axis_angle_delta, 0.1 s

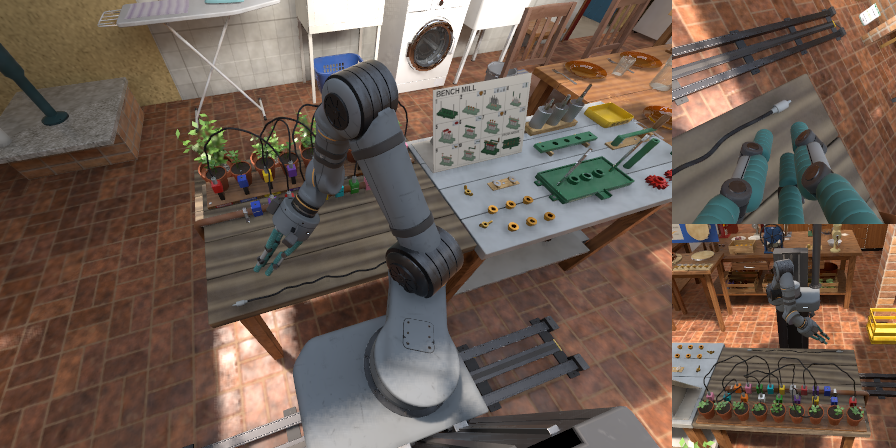R 393 228 127, -21 65 -73, -24 69 68, 21. Base. Head -17 54. Camera 10 147 790, 56 -17 -81, -29 -96 0

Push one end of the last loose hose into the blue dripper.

position: -0.9 2.8 -4.4; rotation: 0.90 0.32 -0.31 10.5
base: 0.0 0.0 0.0
